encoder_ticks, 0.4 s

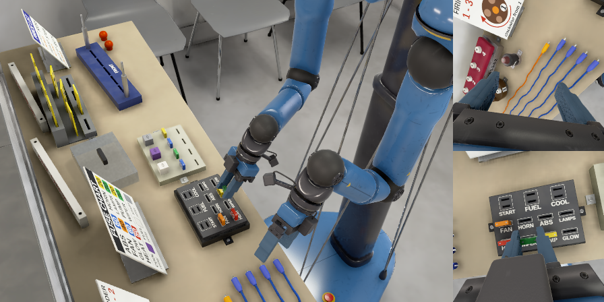R joints -37 -9 115 -18 -83 37, 424 -37 98, 49 -1 -87, -1 -100 0, 28. L joints 8 -1 139 0 -108 102, 459 271 255, 50 7 -87, -81 -33 -49, 94. Torso joints 718. Base. Camera 846 779 1216, -32 -61 -72, -89 45 1
1622,1946,3362,1846,1103,2465,28,2144,2035,3627,2052,823,3208,94,718,0,0,2048

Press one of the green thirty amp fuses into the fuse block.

1611,1948,3311,1843,1147,2489,18,2146,2035,3627,2053,824,3207,94,718,0,0,2048
